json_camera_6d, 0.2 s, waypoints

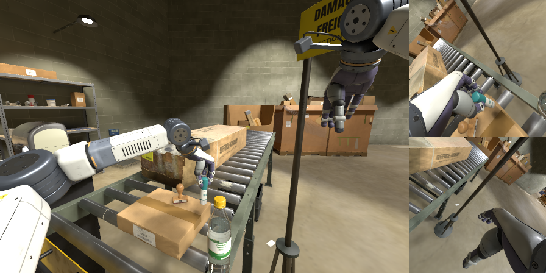R 317 -29 388, 0 98 18, 46 -16 88, 96, tips 15 -12 123, 21 106 124, 4 106 125, -13 107 122, -28 104 102. L -1 165 562, 0 98 18, -71 12 -69, 17, tips 15 -30 124, 21 -63 126, 4 -63 125, -12 -57 122, -28 -58 109. Base. Camera 438, 0 -98 -18
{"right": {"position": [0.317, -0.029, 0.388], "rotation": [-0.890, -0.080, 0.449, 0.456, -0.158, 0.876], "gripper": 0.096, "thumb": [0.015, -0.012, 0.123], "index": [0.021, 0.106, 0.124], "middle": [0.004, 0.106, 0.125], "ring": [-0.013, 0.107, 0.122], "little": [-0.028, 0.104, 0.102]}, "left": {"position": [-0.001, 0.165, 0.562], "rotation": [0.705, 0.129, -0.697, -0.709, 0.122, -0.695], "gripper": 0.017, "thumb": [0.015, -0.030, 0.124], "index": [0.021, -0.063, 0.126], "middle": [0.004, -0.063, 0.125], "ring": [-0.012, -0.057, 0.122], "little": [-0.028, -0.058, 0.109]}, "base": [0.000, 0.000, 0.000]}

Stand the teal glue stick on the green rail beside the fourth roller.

{"right": {"position": [0.317, -0.029, 0.388], "rotation": [-0.890, -0.081, 0.449, 0.456, -0.158, 0.876], "gripper": 0.096, "thumb": [0.015, -0.012, 0.123], "index": [0.021, 0.106, 0.124], "middle": [0.004, 0.106, 0.125], "ring": [-0.013, 0.107, 0.122], "little": [-0.028, 0.104, 0.102]}, "left": {"position": [0.051, 0.180, 0.585], "rotation": [0.723, 0.126, -0.679, -0.690, 0.125, -0.713], "gripper": 0.003, "thumb": [0.017, -0.045, 0.120], "index": [0.021, -0.051, 0.122], "middle": [0.004, -0.060, 0.124], "ring": [-0.012, -0.057, 0.122], "little": [-0.028, -0.058, 0.109]}, "base": [0.000, 0.000, 0.000]}
